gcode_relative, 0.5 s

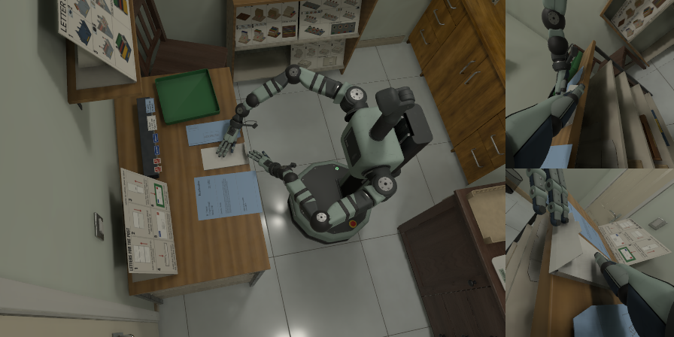R 637 -202 796, 16 17 -97, 62 75 23, 25, tips 47 87 62, 22 120 82, 4 129 86, -15 122 81. L 497 -68 808, 16 -13 -98, -52 83 -19, 25, tips 47 -87 62, 22 -121 81, 4 -128 86, -14 -122 82. Base. Camera 804 616 2589, -13 -35 -93, -98 19 7

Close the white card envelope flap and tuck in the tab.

T1 G91 G1 X0.0 Y0.0 Z0.0 A0.0 B0.0 C0.0 S10.1
T1 M100 (index) 0.0 1.1 -1.4
T1 M100 (middle) 0.0 0.6 -1.0
T2 G91 G1 X31.9 Y2.9 Z5.2 A3.1 B5.4 C-1.5 S24.3
T2 M100 (ring) -1.0 -1.5 -2.3
